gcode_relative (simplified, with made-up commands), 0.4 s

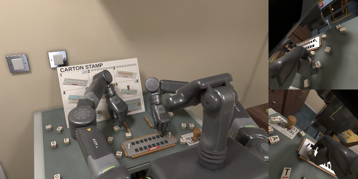R 421 -93 48, -5 1 -100, -100 1 5, 9, tips 15 31 125, 15 64 125, 7 45 62, -11 43 56, -22 42 51. L 539 92 58, -4 -2 -100, 91 40 -4, 19, tips 15 -23 125, 15 -70 126, 6 -43 74, -10 -40 66, -22 -39 60. Base. Camera -206 332 723, 78 -34 -52, -38 -92 4

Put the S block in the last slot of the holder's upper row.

T1 G91 G1 X0.5 Y0.1 Z-1.7 A0.5 B0.1 C0.5 S0.0
T2 G91 G1 X-1.0 Y0.9 Z-9.8 A-0.3 B0.0 C-0.3 S18.0
